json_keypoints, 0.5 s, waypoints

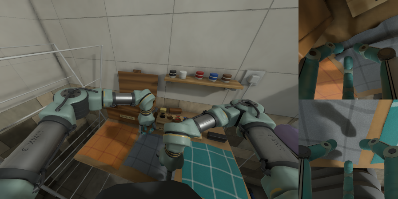R 308 -102 33, 0 0 -100, -73 -68 0, 46, tips 0 -31 146, 27 15 146, -27 16 146. L 519 -12 35, 0 0 -100, -26 -97 0, 21, tips 0 19 147, 16 -9 146, -15 -9 146. Base. Head -3 33. Camera 115 -6 532, 83 -5 -55, -6 -100 0
{"right": {"points": [307.9, -101.6, 153.3, 332.2, -79.4, 33.2, 283.7, -124.2, 33.3], "thumb": [0.0, -31.1, 146.4], "index": [26.6, 15.4, 146.5], "middle": [-26.7, 16.0, 146.4]}, "left": {"points": [519.2, -11.6, 154.7, 513.9, -31.8, 34.8, 524.6, 7.7, 34.7], "thumb": [0.0, 19.4, 146.7], "index": [15.7, -9.3, 146.3], "middle": [-15.3, -9.0, 146.3]}, "base": [0.0, 0.0, 0.000], "head": [-0.058, 0.579]}

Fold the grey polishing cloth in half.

{"right": {"points": [333.5, -116.4, 164.1, 362.7, -91.2, 44.0, 304.0, -141.3, 44.1], "thumb": [0.0, -36.6, 146.4], "index": [32.3, 18.6, 146.5], "middle": [-30.8, 17.6, 146.5]}, "left": {"points": [504.5, -2.8, 167.1, 500.0, -31.7, 47.2, 509.1, 25.3, 47.0], "thumb": [0.0, 27.6, 146.7], "index": [24.1, -13.7, 146.4], "middle": [-23.8, -13.9, 146.3]}}
